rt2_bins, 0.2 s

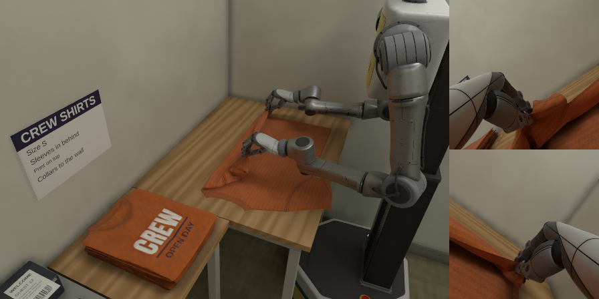R 539 -297 62, 57 -3 -82, 82 -4 57, 0, tips 17 41 135, 26 55 136, 7 52 135, -11 51 132. L 497 171 105, 66 -3 -75, -75 4 -66, 0, tips 17 -40 135, 26 -54 136, 7 -54 136, -11 -52 132. Base. Camera 172 1205 854, 31 -76 -56, -93 -37 0

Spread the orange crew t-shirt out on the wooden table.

0 124 128 125 127 117 128 255 128 128 128 128 128 128 128 128 128 128 128 128 120 129 122 127 114 127 255 128 128 128 128 128 128 128 128 128 128 128 128 128 128 128
